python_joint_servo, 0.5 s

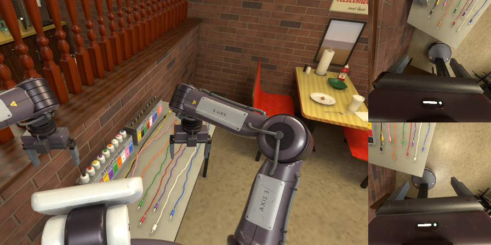R joints 144 22 -132 90 -75 49 145, 512 -167 1290, 0 0 -100, 0 -100 0, 110. L joints -19 146 38 102 -82 52 135, 443 256 1335, 0 0 -100, 0 -100 0, 110. Torso joints 861. Base. Camera -82 -81 1878, 80 -8 -60, -7 -100 5
right.servo_j([2.511, 0.382, -2.311, 1.564, -1.310, 0.847, 2.534])
right.gripper.move(0.110)
left.servo_j([-0.323, 2.555, 0.671, 1.776, -1.430, 0.908, 2.354])
left.gripper.move(0.110)
torso.move(0.861)
base.move(0.000, 0.000, 0.000)

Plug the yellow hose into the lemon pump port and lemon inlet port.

right.servo_j([2.509, 0.380, -2.311, 1.561, -1.310, 0.848, 2.533])
left.servo_j([-0.325, 2.557, 0.670, 1.773, -1.429, 0.908, 2.352])
base.move(0.017, -0.141, 0.240)
